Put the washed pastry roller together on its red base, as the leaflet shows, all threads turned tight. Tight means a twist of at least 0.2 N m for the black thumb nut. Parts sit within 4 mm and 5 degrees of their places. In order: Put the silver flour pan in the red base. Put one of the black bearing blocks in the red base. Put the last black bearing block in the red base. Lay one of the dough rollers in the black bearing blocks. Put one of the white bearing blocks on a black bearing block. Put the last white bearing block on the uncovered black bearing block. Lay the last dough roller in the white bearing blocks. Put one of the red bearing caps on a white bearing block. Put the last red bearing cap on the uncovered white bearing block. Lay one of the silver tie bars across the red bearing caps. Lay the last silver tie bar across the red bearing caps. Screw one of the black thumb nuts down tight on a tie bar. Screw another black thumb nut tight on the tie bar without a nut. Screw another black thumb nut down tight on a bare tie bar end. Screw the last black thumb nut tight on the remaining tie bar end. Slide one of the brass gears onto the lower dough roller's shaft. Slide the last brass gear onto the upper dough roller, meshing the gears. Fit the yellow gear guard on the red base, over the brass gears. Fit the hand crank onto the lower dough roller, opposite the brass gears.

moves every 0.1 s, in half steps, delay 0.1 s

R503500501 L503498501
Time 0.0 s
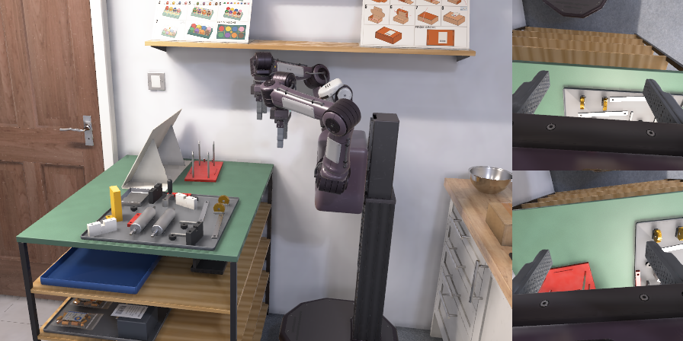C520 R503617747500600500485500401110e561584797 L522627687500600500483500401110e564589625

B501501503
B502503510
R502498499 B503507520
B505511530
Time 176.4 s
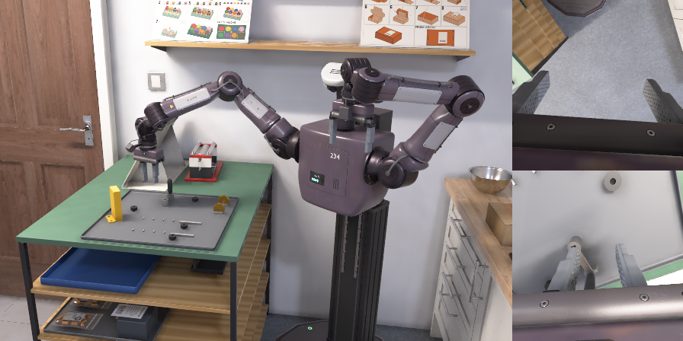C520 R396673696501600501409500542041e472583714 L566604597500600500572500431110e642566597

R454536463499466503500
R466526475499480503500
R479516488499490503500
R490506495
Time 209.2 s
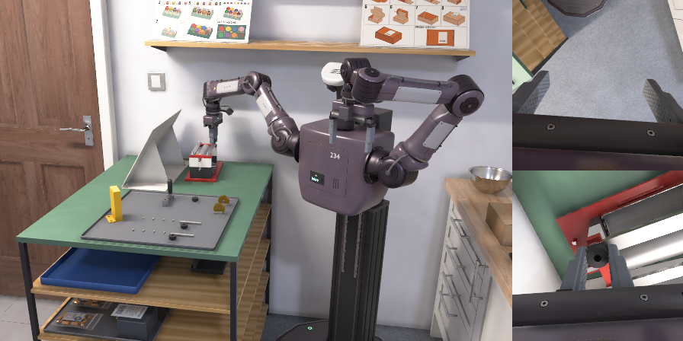C520 R447665816500600500459500409023e498586752 L566604597500600500572500431110e642566597

R504498501500600500500
R504498501500600500500
R504498501500600500500e490522508
R504498499500600500500
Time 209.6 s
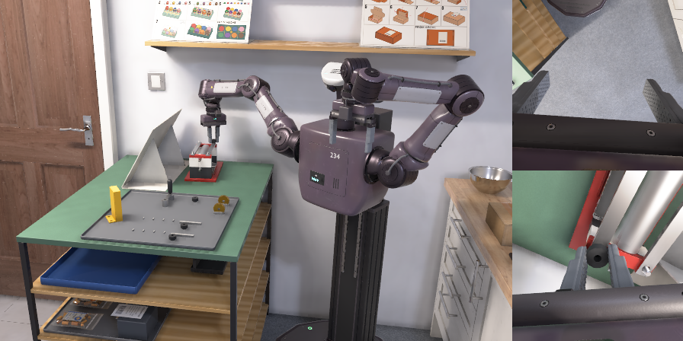C520 R447665816500600500406500465023e497592755 L566604597500600500572500431110e642566597

R504498499500578500500
R504498499500536500500
hold
R504498499500500500500
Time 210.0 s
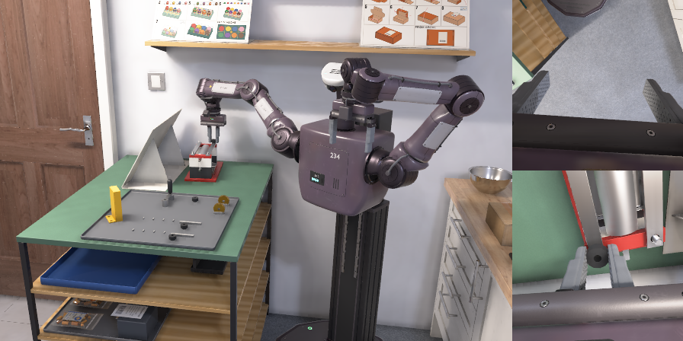C520 R447665816500600500402500519023e496595756 L567604597500600500572500431110e642566597

hold
R504498499500500500519
hold
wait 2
R502498499
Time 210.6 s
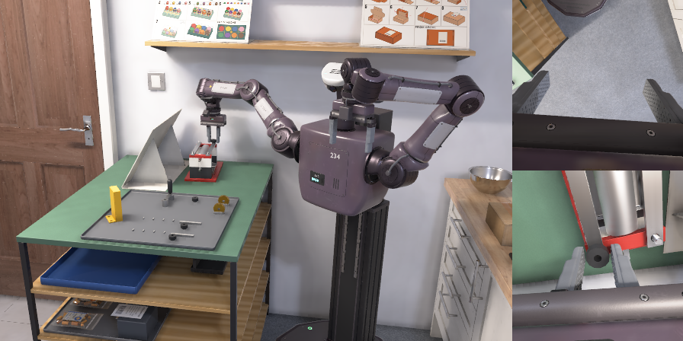C520 R447665816500600500402500520037e496595756 L567604597500600500572500431110e642566597

hold
R502498499500476500500
R503498501500434500500
R504498501501406502500
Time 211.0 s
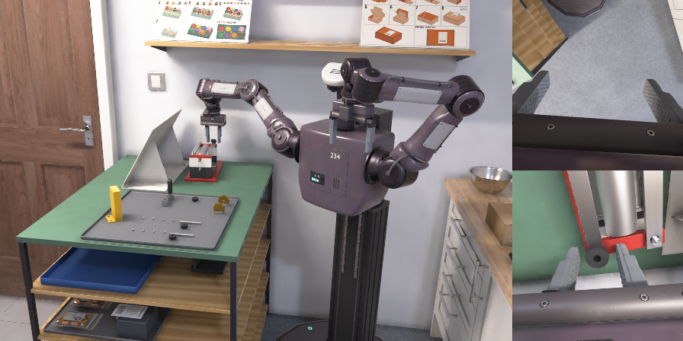C520 R447665816500600500401500512042e495595756 L567604597500600500572500431110e642566597

R504498499501400502500
R504498499500400500500
R502498499500400500500
R502498499500400500500
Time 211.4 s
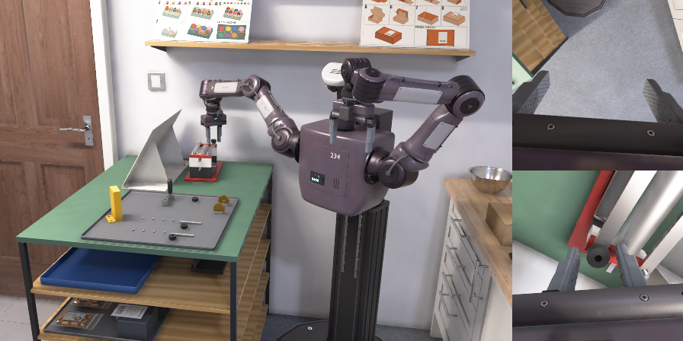C520 R447665816500600500419500441042e497590754 L567604597500600500572500431110e642566597

R503498501500398500500e505476484
R504498501500398500500
R504496499501400502500
R502498499501400502500
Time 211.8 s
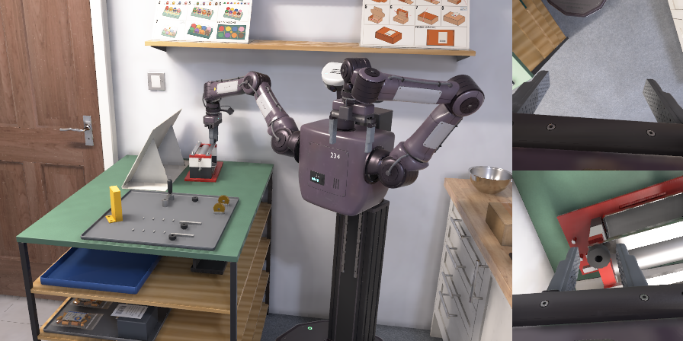C520 R447665816500600500485500401042e498585750 L567604597500600500572500431110e642566597

R503498501500400500500
R502498499500400500500
R502498499501400502500
R502498499501400502500
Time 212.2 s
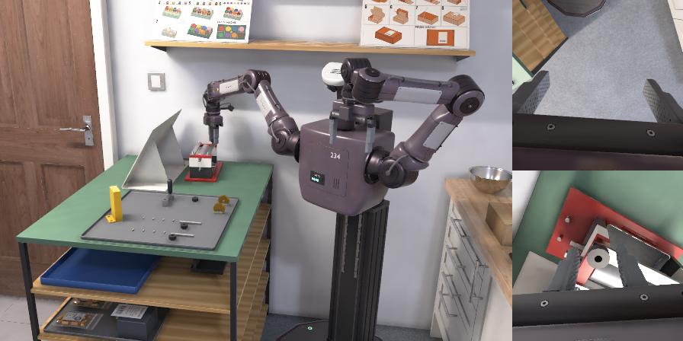C520 R447665816500600500559500419042e497582748 L567604597500600500572500431110e642566597

R503498501500400500500
R504498501500400500500
R502498499501398502500
R502498499501400502500
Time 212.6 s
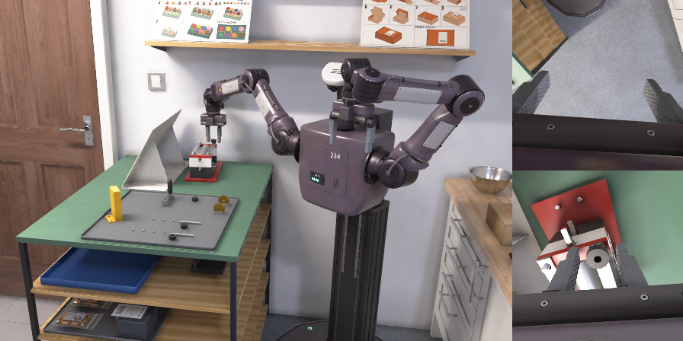C520 R447665816500600500599500485042e496581746 L567604597500600500572500431110e642566597

R503498501500400500500
R503498501500400500500
R504500499500400500500
R504500499500400500500
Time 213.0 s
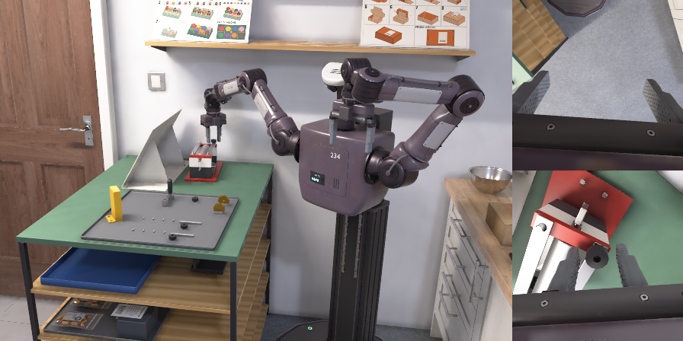C520 R447665816500600500581500559042e494582745 L567604597500600500572500431110e642566597

R502498499500400500500e484518503
R502498499500400500500
R502498499498398501500
R503498501498398501500
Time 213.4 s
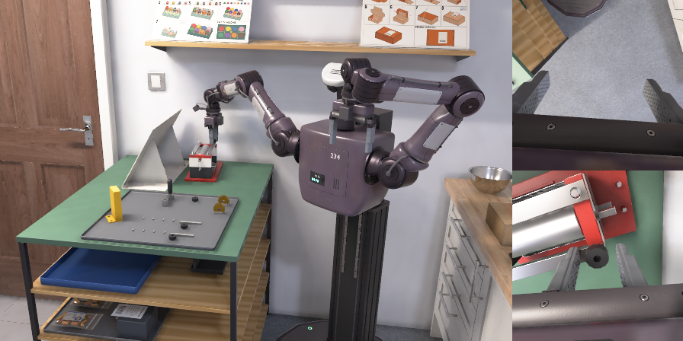C520 R447665816500600501516499599042e491585744 L567604597500600500572500431110e642566597

R503498501500400500500
R502498499500424500500
R503498497498464501500
hold
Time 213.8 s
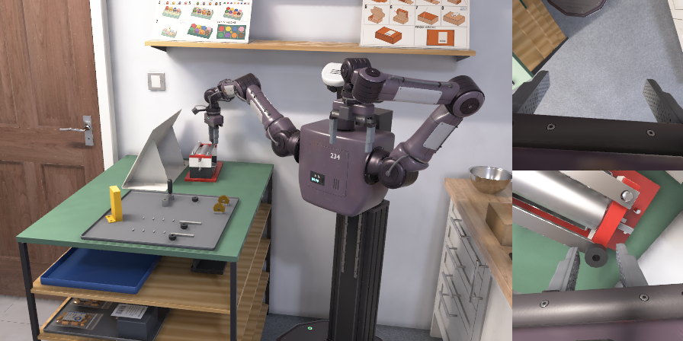C520 R447665816500600500447500585042e488588746 L567604597500600500572500431110e642566597

hold
R503498501500502500460
R502500499500502500460
R502500499500500500460
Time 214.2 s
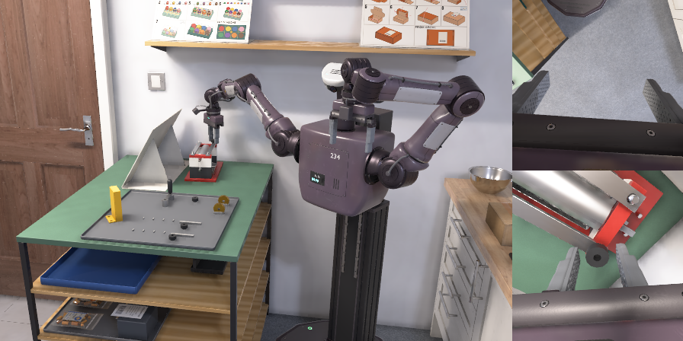C520 R447665816500600500444500583042e489588746 L567604597500600500572500431110e642566597

hold
R504498499501500502471
R503498501
R503498501500524500500
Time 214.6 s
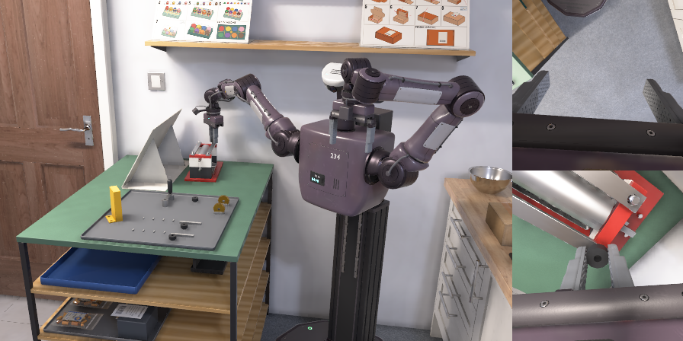C520 R447665816500600500444500583023e489588746 L567604597500600500572500431110e642566597

R503498501500564500500
R503498501501592502500
R503498501501600502500
R503498501500600500500
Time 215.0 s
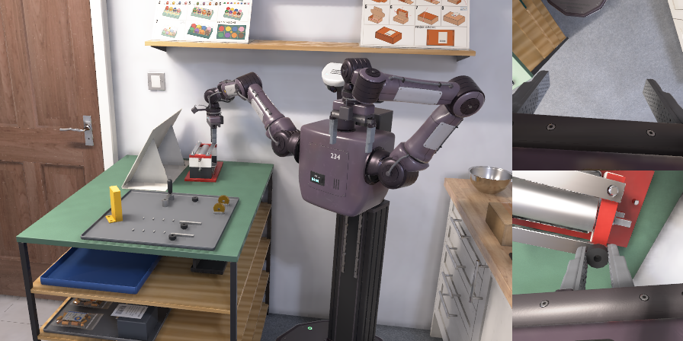C520 R447665816500600500483500599023e490586746 L567604597500600500572500431110e642566597

R503498501500600500500
R503498501502600499500
R503498501502600499500
R503498501500600500500
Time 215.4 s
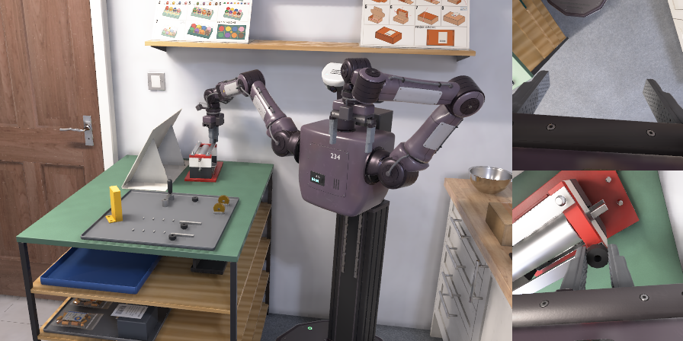C520 R447665816500600500557500582023e493583745 L567604597500600500572500431110e642566597

R503498501500600500500
R503498501500600500500
R503498501500598500500
R503498501500598500500
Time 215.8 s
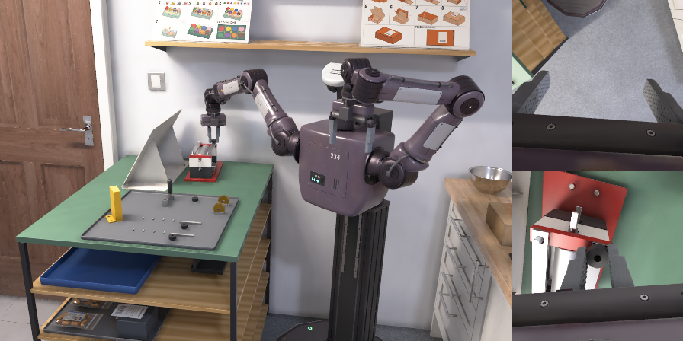C520 R447665816500600500598500518023e496582745 L567604597500600500572500431110e642566597

R503498501500600500500
R503498501500600500500
R503498501500600500500e502502506
R503498501500600500500
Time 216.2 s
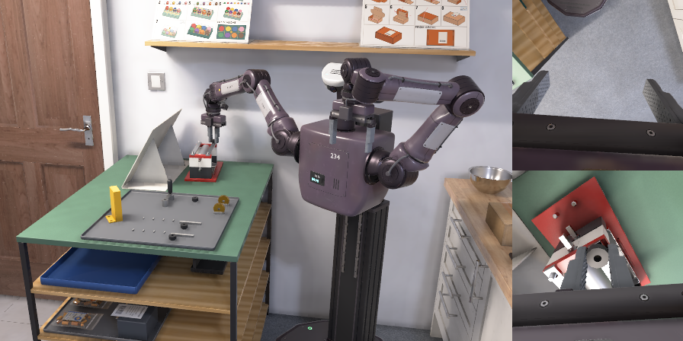C520 R447665816500600500583500444023e498582747 L567604597500600500572500431110e642566597

R503498501500600500500
R503498501500600500500
R503498501500600500500
R504498501500600500500
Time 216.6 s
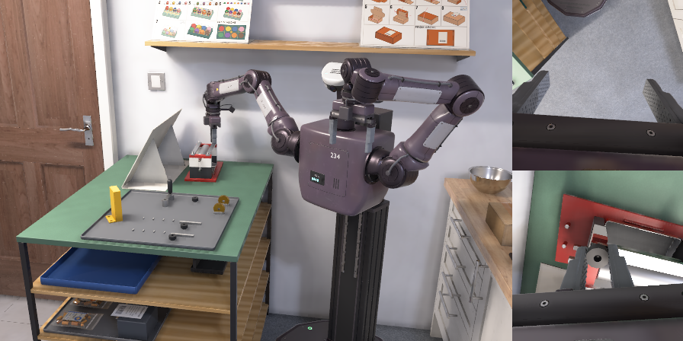C520 R447665816500600500520500402023e498583749 L567604597500600500572500431110e642566597

R504498501500600500500
R504498501500576500500
R504498501500534500500
R504498501500508500500
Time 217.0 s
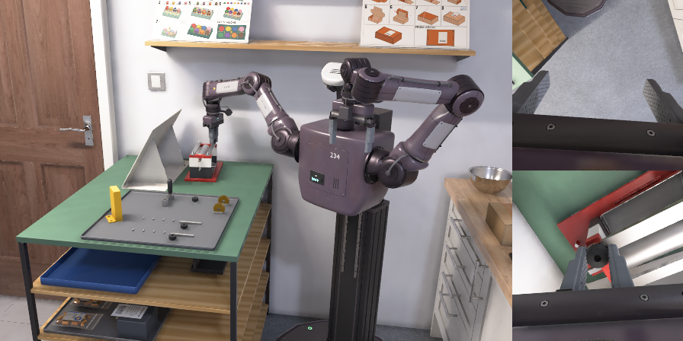C520 R447665816500600500452500412023e498587752 L566604597500600500572500431110e642566597

hold
hold
R503498501500544500500
R503498501500590500500
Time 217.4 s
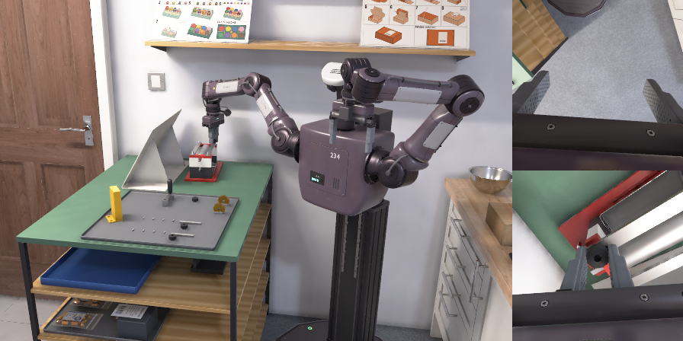C520 R447665816500600500449500414023e498587752 L567604597500600500572500431110e642566597

R503498501500604500500
R503498501500606500500e492522509
R503498501500606500500
R503498501500598500500
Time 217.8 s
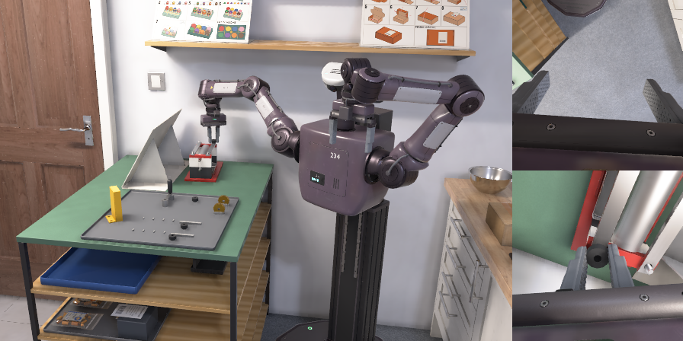C520 R447665816500600500404500472023e497592755 L567604597500600500572500431110e642566597

R504498499501560502500
R504498499501520502500
hold
hold
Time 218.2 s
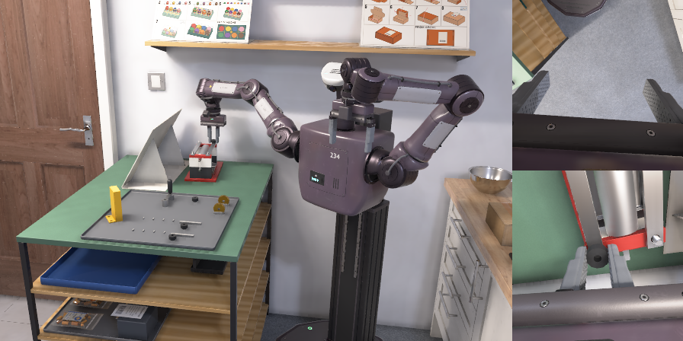C520 R447665816500600500402500519023e496595756 L566604597500600500572500431110e642566597

R502498499500500500519
hold
hold
hold
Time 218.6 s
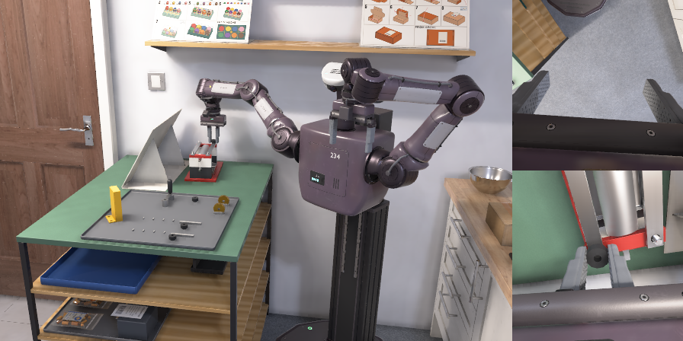C520 R447665816500600500402500520023e495595756 L567604597500600500572500431110e642566597

hold
hold
hold
hold
R504498501500476500500
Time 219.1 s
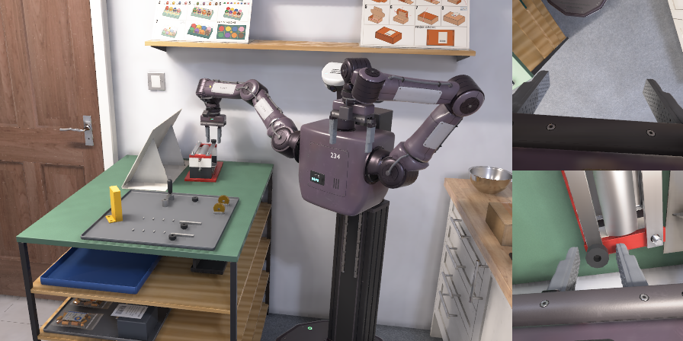C520 R447665816500600500402500519042e495595756 L567604597500600500572500431110e642566597

R504498501500434500500
R504498499500408500500
R502498499501400502500
R502498499501398502500
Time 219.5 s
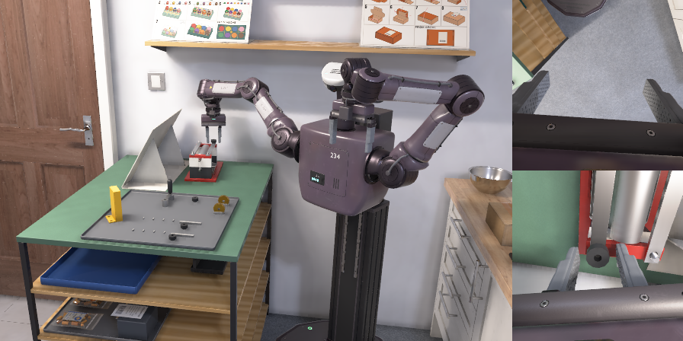C520 R447665816500600500403500477042e496592755 L567604597500600500572500431110e642566597

R504498499500398500500
R504498499500400500500e501476483
R503498501500400500500
R503498501500400500500
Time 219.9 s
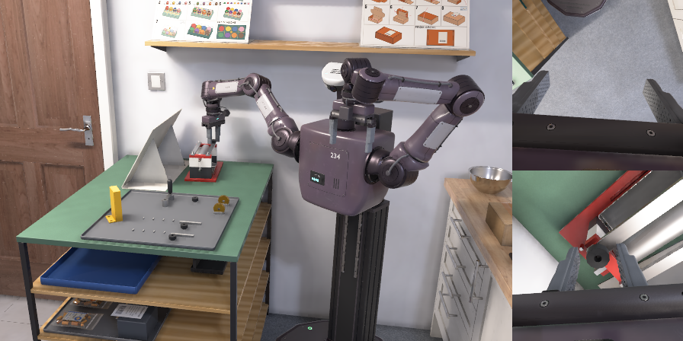C520 R447665816500600500448500415042e498587752 L567604597500600500572500431110e642566597

R502496499500400500500
R504498499500400500500
R504498501501400502500
R502498499501422502500
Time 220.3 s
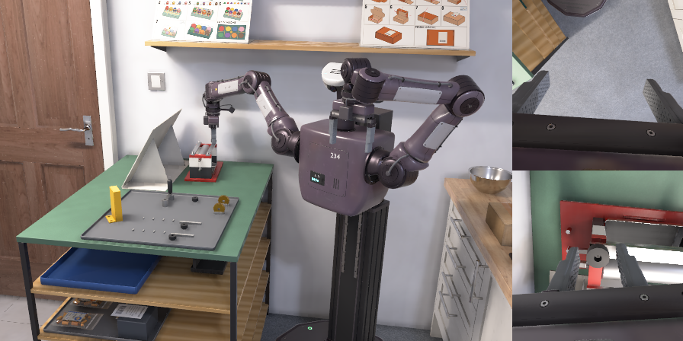C520 R447665816500600500523500403042e498584749 L567604597500600500572500431110e642566597

R502498499500464500500
hold
hold
R503498501501502502460
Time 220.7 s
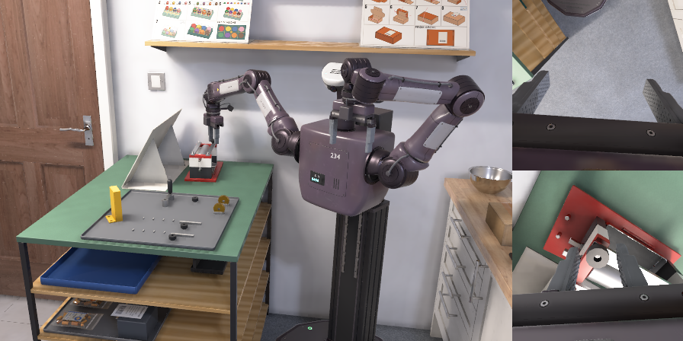C520 R447665816500600500556500417042e498583748 L567604597500600500572500431110e642566597

R502498499501500502460
R504498499500500500460
R504498501500500500464
R503498501
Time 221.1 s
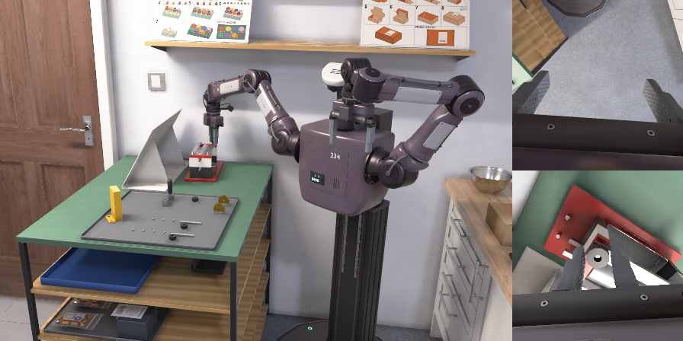C520 R447665816500600500556500417024e498582748 L567604597500600500572500431110e642566597

hold
R503498501500524500500
R503498501500566500500
R503498501500594500500
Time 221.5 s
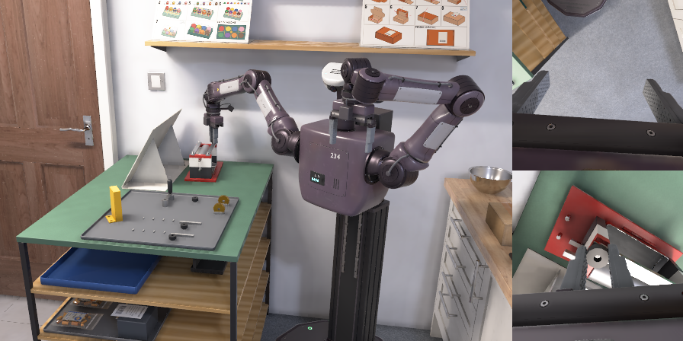C520 R447665816500600500550500413023e498583748 L567604597500600500572500431110e642566597

R503498501500602500500
R503498501500604500500e497512509
R503498501500604500500
R503498501500582500500
